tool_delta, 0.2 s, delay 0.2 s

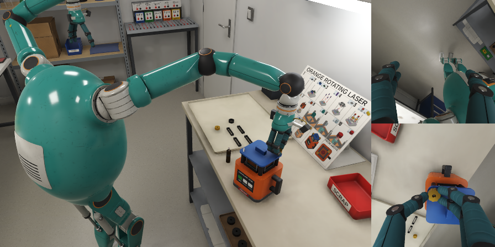R 294 588 719, 0 100 -1, -73 -1 -69, 16, tips 0 -17 145, 12 17 146, -12 16 146. L -511 382 1313, 0 100 0, 82 0 -57, 126, tips 0 75 145, 12 -74 147, -12 -74 147. Base. Camera 772, -2 55 83, 100 3 0

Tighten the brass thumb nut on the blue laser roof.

R502501500500500603485t500510497i500494498m500493498 L500500500 B500500500
